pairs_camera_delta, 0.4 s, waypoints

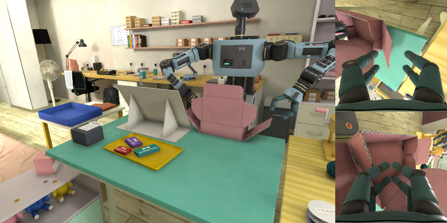R 252 27 1180, 72 69 -10, 47 -59 -66, 4, tips 19 -10 131, 19 10 131, -19 10 131, -19 -8 131. L 552 5 1028, -55 79 27, 78 60 -18, 54, tips 19 35 131, 19 -35 131, -19 -35 131, -19 36 131. Base. Camera 493, -3 -95 -32

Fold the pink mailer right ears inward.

R: position x=+1 y=+6 z=+3 rotation rx=-0.1 ry=+0.2 rz=-0.6 grip=+6 thumb thumb_x=+0 thumb_y=-6 thumb_z=+3 index index_x=+0 index_y=-1 index_z=+0 middle middle_x=+0 middle_y=+0 middle_z=+0 ring ring_x=+0 ring_y=-9 ring_z=+2 | L: position x=+34 y=+46 z=-5 rotation rx=-0.1 ry=+0.0 rz=-0.5 grip=+1 thumb thumb_x=+0 thumb_y=+0 thumb_z=+0 index index_x=+0 index_y=-1 index_z=+0 middle middle_x=+0 middle_y=+0 middle_z=+0 ring ring_x=+0 ring_y=+0 ring_z=+0 | base forward=+0 left=+0 turn_left=+0.0
